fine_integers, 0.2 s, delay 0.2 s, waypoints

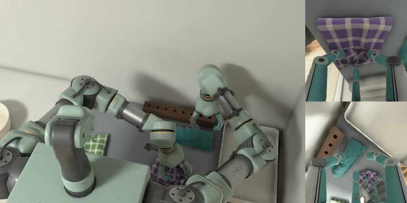R 547 -245 119, 0 -7 -100, -99 -10 1, 60, tips 0 -38 147, 33 19 147, -33 19 147. L 371 -169 31, 2 -24 -97, 95 31 -5, 62, tips 0 39 147, 34 -20 147, -34 -19 147. Camera -302 -239 1205, 63 15 -76, 24 -97 0
54670,-24532,11906,22891,-20706,746,5995,0,-3802,14690,3280,1890,14684,-3298,1897,14694,37149,-16940,3142,17418,24108,-2696,6180,0,3914,14669,3357,-1951,14718,-3354,-1939,14697

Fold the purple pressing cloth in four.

54692,-24568,11897,22841,-20778,800,6024,0,-3812,14688,3303,1891,14681,-3322,1898,14692,37899,-13672,6642,17415,24108,-2704,6350,0,4068,14667,3512,-2052,14715,-3511,-2038,14693
